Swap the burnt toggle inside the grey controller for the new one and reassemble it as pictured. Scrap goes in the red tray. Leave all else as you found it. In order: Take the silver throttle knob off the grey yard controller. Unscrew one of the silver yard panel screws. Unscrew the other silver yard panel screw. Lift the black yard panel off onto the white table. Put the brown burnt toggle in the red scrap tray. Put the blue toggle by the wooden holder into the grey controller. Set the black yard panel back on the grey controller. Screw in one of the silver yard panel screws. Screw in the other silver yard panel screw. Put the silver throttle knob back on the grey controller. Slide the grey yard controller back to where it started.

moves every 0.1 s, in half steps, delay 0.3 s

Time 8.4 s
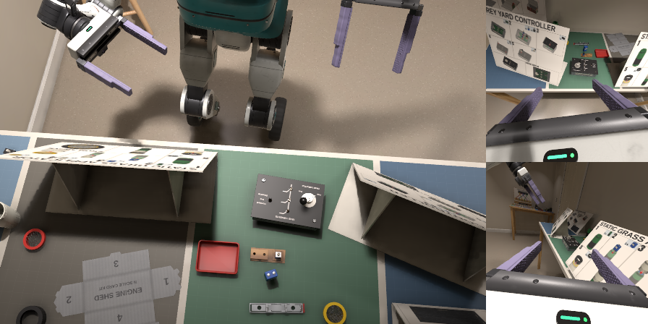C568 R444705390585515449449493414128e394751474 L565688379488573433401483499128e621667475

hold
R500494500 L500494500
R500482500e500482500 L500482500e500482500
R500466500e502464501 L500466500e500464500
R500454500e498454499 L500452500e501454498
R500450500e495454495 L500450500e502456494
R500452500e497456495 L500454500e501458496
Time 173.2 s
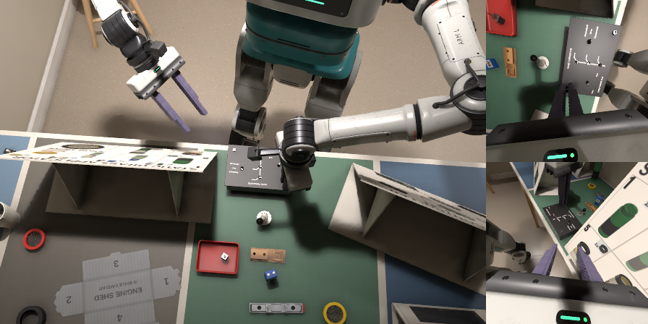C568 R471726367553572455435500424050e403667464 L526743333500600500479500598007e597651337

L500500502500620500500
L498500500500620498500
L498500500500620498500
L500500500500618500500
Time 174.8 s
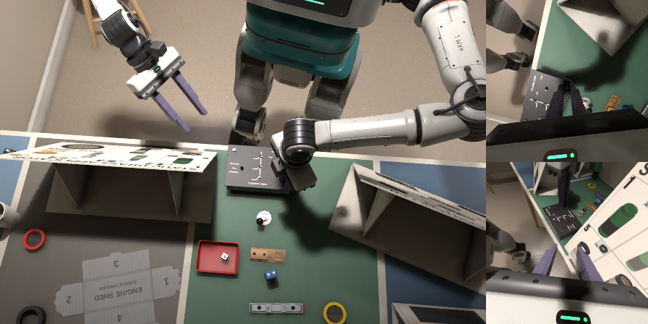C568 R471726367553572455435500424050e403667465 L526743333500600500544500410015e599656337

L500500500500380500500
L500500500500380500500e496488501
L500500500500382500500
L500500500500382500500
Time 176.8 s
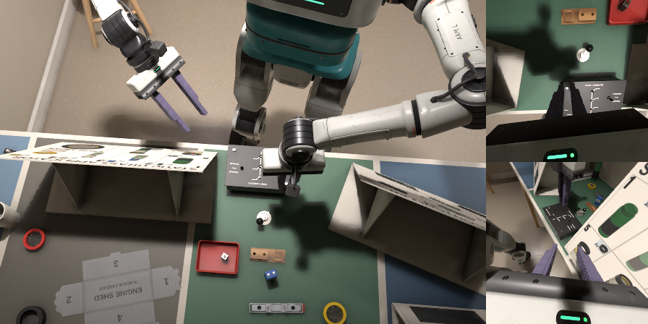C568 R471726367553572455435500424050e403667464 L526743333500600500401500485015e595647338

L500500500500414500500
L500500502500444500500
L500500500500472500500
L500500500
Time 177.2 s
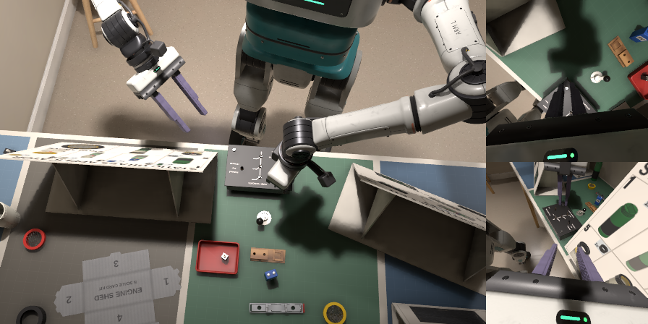C568 R471726367553572455435500424050e403667465 L526743333500600500448500415015e594643339

hold
L500500500500500500500
hold
hold
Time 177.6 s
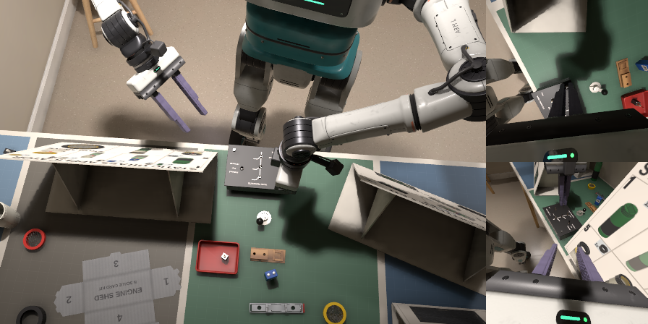C568 R471726367553572455435500424050e403667465 L526743333500600500472500404007e593642339

L500500500500520500500
L500500500500544500500
L500500500500574500500
L500500500500598500500
L500500500500612500500
L500500500500618500500e505512497
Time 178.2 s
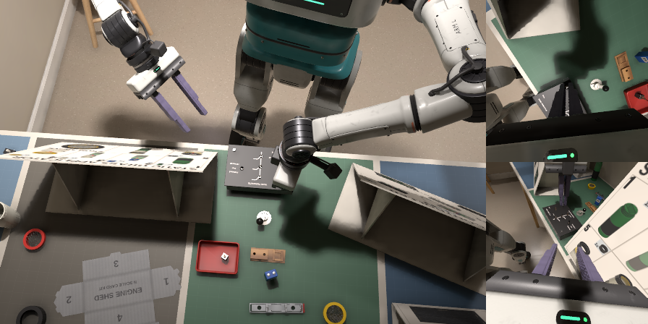C568 R471726367553572455435500424050e403667465 L526743333500600500457500410007e593643339

L500500500500618500500
L500500500500618500500
L500500500500620500500
L500500500500620500500e502508498
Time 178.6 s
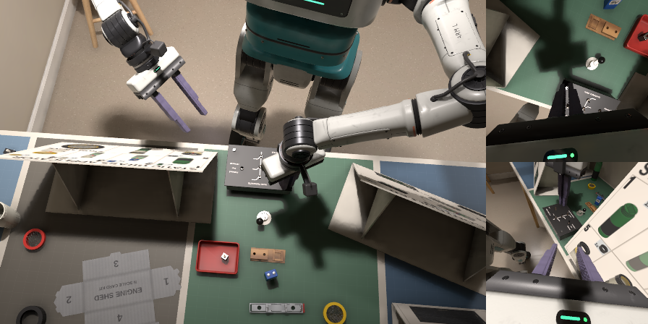C568 R471726367553572455435500424050e403667465 L526743333500600500409500458007e595646338

L500500500500620500500
L500500500500618500500
L500500500500618500500
L500500500500620500500e504508499
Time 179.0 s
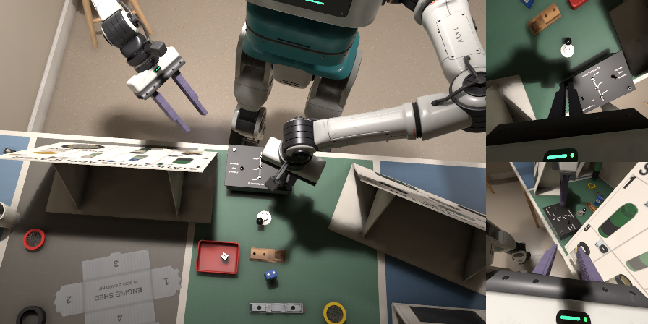C568 R471726367553572455435500424050e403667465 L526743333500600500416500554007e596649338

L500500500500620500500
L500500500500618500500
L500500500500618500500e500502500
L500500500500620500500
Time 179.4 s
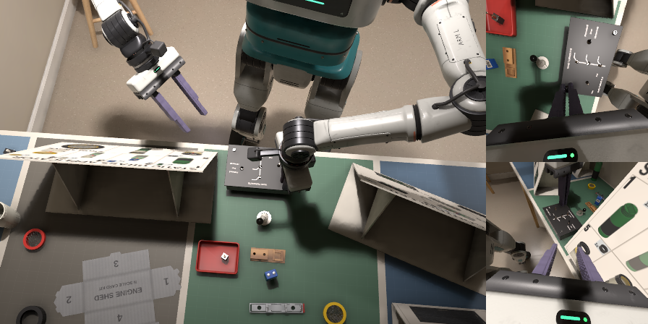C568 R471726367553572455435500424050e403667464 L526743333500600500490500600007e597651337

L500500500500620500500
L500500500500620500500
L500500500500618500500
L500500500500618500500
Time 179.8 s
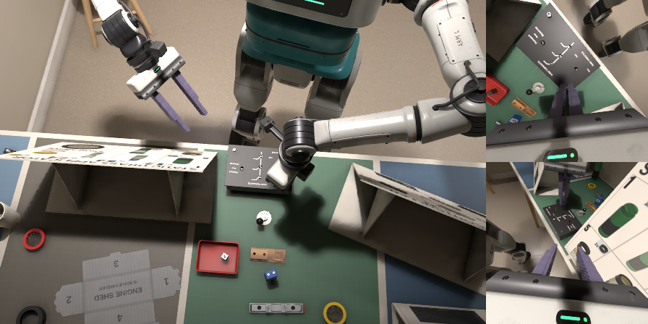C568 R471726367553572455435500424050e403667464 L526743333500600500563500577007e597653337

L500500500500620500500e498502500
L500500500500620500500
L500500500500616500500
L500500500500610500510
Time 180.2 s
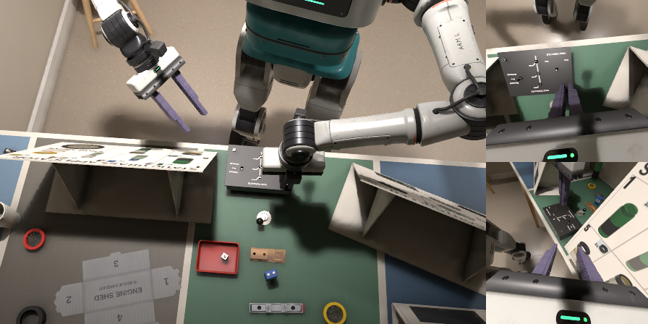C568 R471726367553572455435500424050e403667465 L526743333500600500599500487007e598655337

L500500500500586500508
L500500500500554500500
L500500500500508500500e500496500
L500500500500466500500e496488501
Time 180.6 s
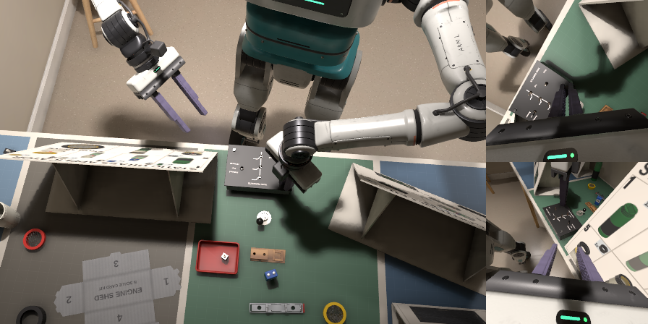C568 R471726367553572455435500424050e403667465 L526743333500600500554500416007e598656337

L500500500500428500500
L500500500500400500500
L500498500500386500500
L500500500500382500500
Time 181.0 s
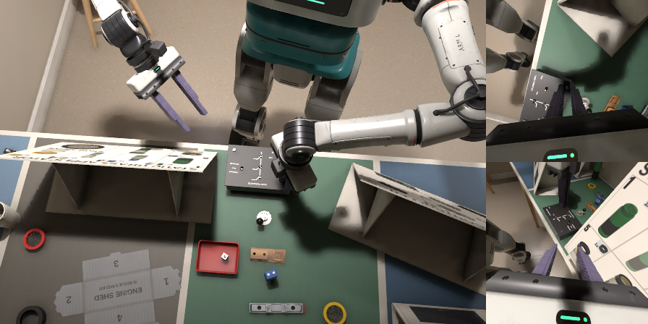C568 R471726367553572455435500424050e403667464 L526743333500600500540500408015e598655337

L500500502500382500500
L500500500500382500500e494488501
L500500500500382500500
L500500500500380500500
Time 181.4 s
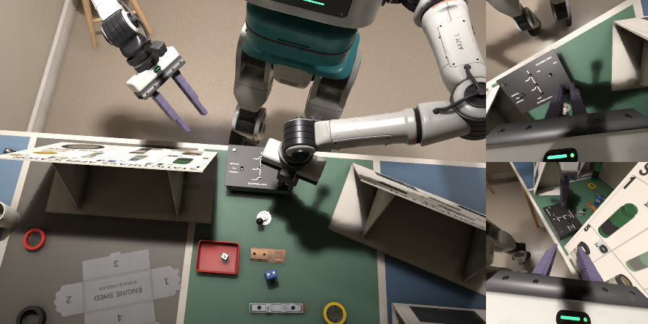C568 R471726367553572455435500424050e403667465 L526743333500600500596500471015e598655337

L500502500500380500500
L500500500500380500500
L500500500500382500500e496490501
L500500500500382502500
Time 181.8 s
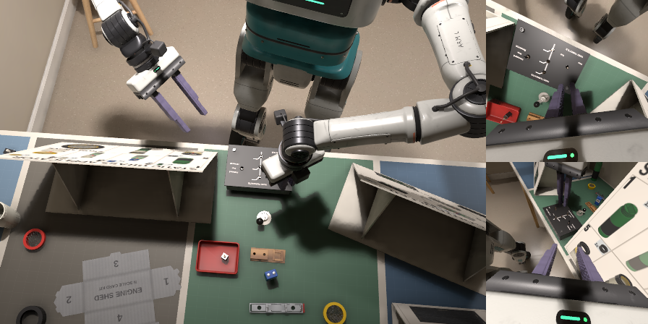C568 R471726367553572455435500424050e403667465 L526743333500600500583500556015e597653337

L500500500500380502500
L500500500500380500500
L500500500500382500500e491484503
L500500500500382500500
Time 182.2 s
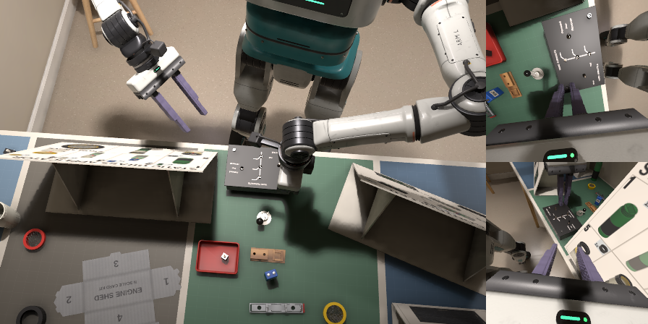C568 R471726367553572455435500424050e403667465 L526744333500600500507500600015e597651337

L500498500500380500500
L502500500500380500500
L500500500500382500500
L498500500500382500500
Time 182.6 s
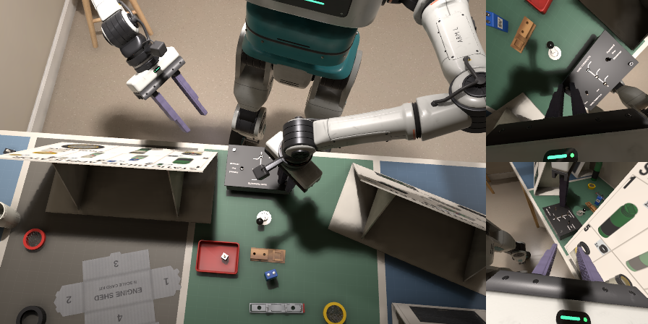C568 R471726367553572455435500424050e403667464 L526743333500600500427500568015e596649338

L500500500500380500500e489480504
L500500500500382500500
L500500500500384500500
L500500500500390500484
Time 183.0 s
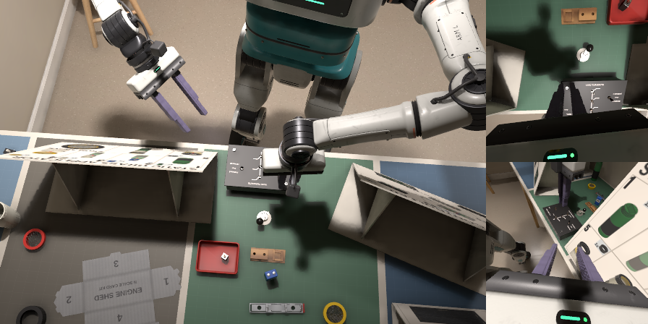C568 R471726367553572455435500424050e403667464 L526743333500600500401500485015e595647338

L500500500500414500500
L500500500500444500500
L500500500500472500500
hold
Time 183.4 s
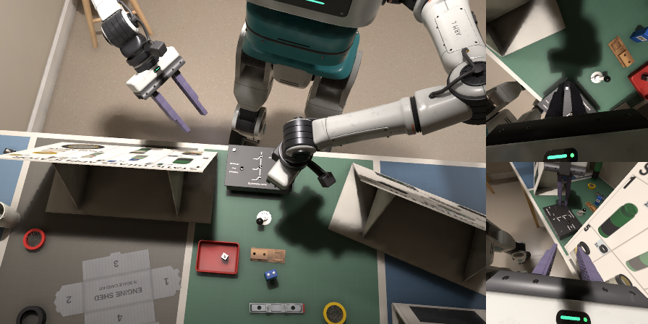C568 R471726367553572455435500424050e403667464 L526744333500600500448500415015e594644339

hold
L500500500500500500500
hold
hold
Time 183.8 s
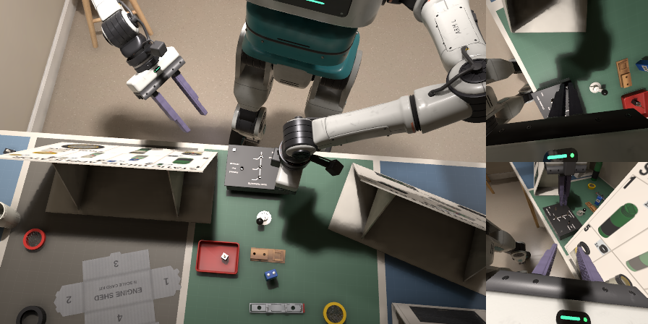C568 R471726367553572455435500424050e403667464 L526744333500600500472500404007e593643339

L500500500500520500500
L500500500500544500500
L500500500500574500500
L500500500500600500500
L500500500500612500500
L500500500500616500500e502508498
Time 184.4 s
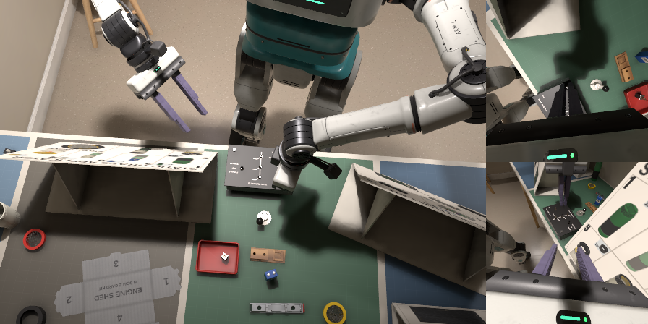C568 R471726367553572455435500424050e403667464 L526744333500600500458500409007e594643339

L500500500500618500500
L500500500500620500500
L500500500500620500500
L500500500500618500500
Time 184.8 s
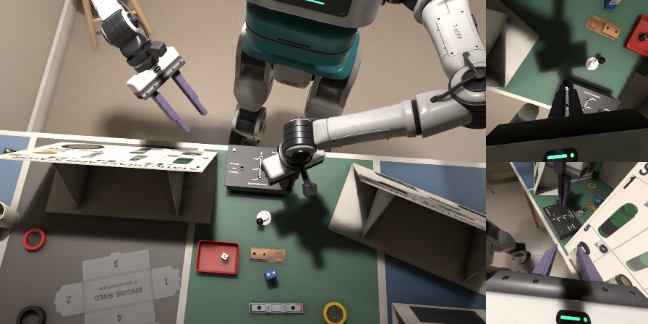C568 R471726367553572455435500424050e403667464 L526744333500600500405500468007e595646338

L500500500500618500500
L500500500500620500500e502508498
L500500500500620500500
L500500500500620500500
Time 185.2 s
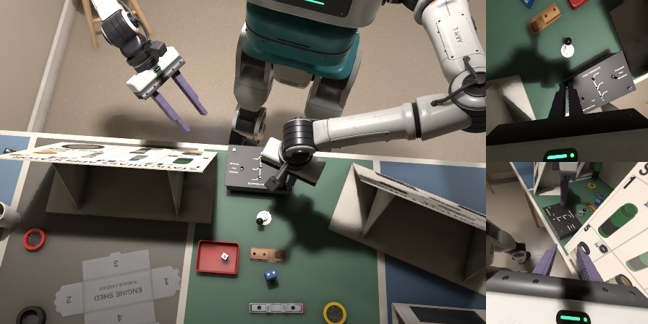C568 R471726367553572455435500424050e403667465 L526744333500600500416500554007e596649338

L500500500500618500500
L500500500500618500500e500502500
L500500500500620500500
L500500500500620500500
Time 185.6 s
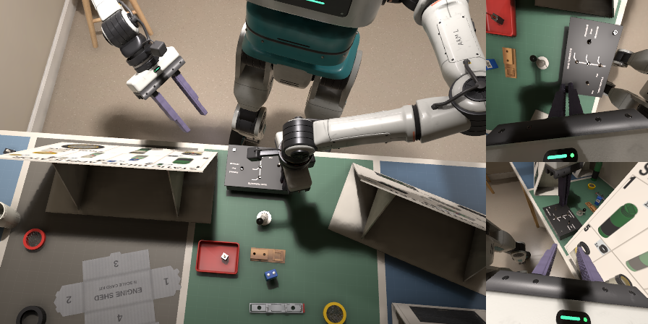C568 R471726367553572455435500424050e403667464 L526744333500600500491500600007e597652337

L500500500500618500500
L500500500500618500500
L500500500500620500500e498502500
L500500500500620500500
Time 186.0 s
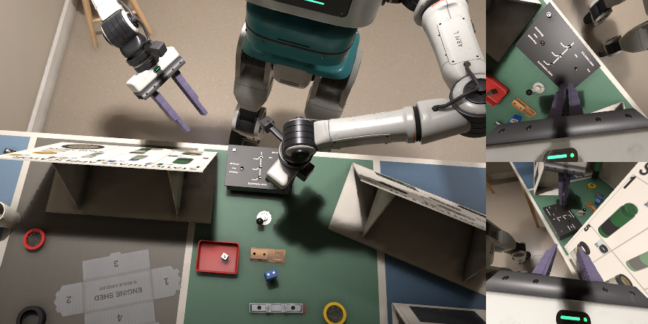C568 R471726367553572455435500424050e403667464 L526744333500600500564500577007e597653337

L500500500500620500500
L500500500500618500500
L500500500500616500500
L500500500500610500510
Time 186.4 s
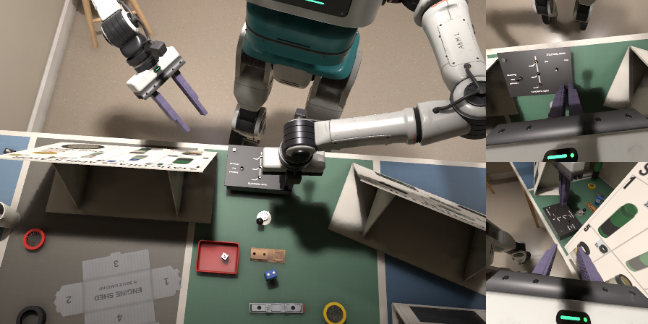C568 R471726367553572455435500424050e403667464 L526744333500600500600500498007e598654337

L500500500500586500508e500500500
L500500500500554500500
L500500500498510500500
L500500500500468500500
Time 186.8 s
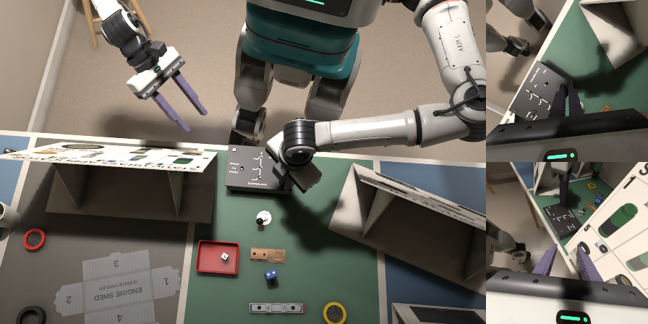C568 R471726367553572455435500424050e403667465 L526744333500600500554500416007e599657337

L500500502500428500500
L500500500500398500500
L500500500500386500500e494488501
L500500500500382500500
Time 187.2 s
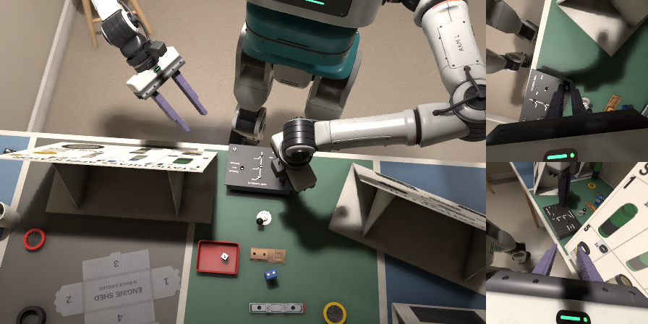C568 R471726367553572455435500424050e403667465 L526744333500600500544500410015e598656337

L500500500500382500500
L500500500500382500500
L500500500500380500500
L500500500500380500500e496490501
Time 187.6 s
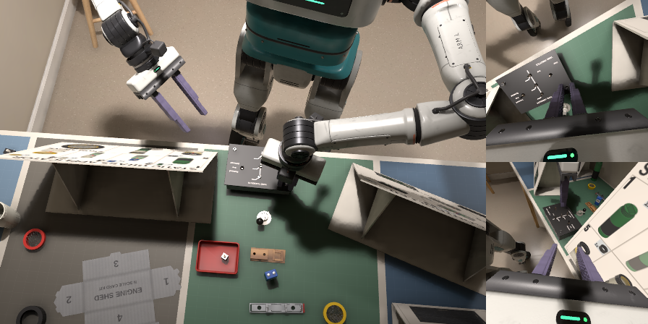C568 R471726367553572455435500424050e403667464 L526744333500600500592500460015e598654337

L500500500500380502500
L500500500500382502500
L500500500500382500500
L500500500500380500500e496488501
